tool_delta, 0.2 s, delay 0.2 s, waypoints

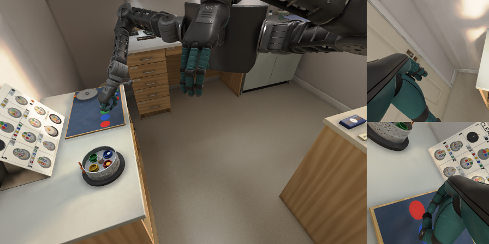R -420 597 786, -16 98 10, -59 -1 -81, 3, tips 18 33 106, 18 58 108, 7 44 68, -10 41 61. L 23 200 378, 0 100 0, 42 0 91, 96, tips 15 12 123, 21 -106 124, 4 -106 125, -13 -107 122. Base. Camera 1537, -3 67 75, 100 4 0

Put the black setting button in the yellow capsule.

R547551481506499535498t500502499i500497499m500500501r500500500 L500500500500500500500 B500500500
